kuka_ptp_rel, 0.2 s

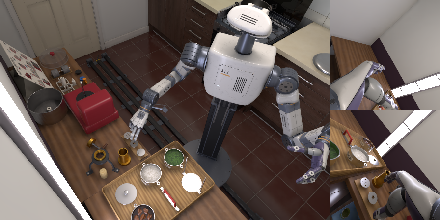R joints -33 14 27 130 29 -49 -13, 368 -399 107, 27 -16 -95, 96 1 27, 88, tips 15 -5 124, 24 95 126, 6 100 125, -10 40 66, -21 39 60. L joints 11 27 38 134 71 -84 81, 463 307 462, 45 -88 -13, -86 -47 21, 96, tips 15 12 123, 21 -106 124, 4 -106 125, -13 -107 122, -28 -104 102. Torso joints 845. Base. Camera 1044 -8 1270, -60 -21 -77, -37 93 4

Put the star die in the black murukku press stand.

R: PTP_REL {A1 3.58, A2 2.96, A3 -0.88, A4 -3.59, A5 1.74, A6 -5.66, A7 1.94}
R: GRIP(69.2)
R: SET_thumb({thumb_x 0.1, thumb_y 6.8, thumb_z 0.3})
R: SET_index({index_x -0.1, index_y -5.9, index_z 0.3})
R: SET_middle({middle_x 0.0, middle_y -6.7, middle_z 0.0})
L: PTP_REL {A1 -0.17, A2 -0.02, A3 0.45, A4 0.04, A5 0.36, A6 -0.09, A7 -0.14}
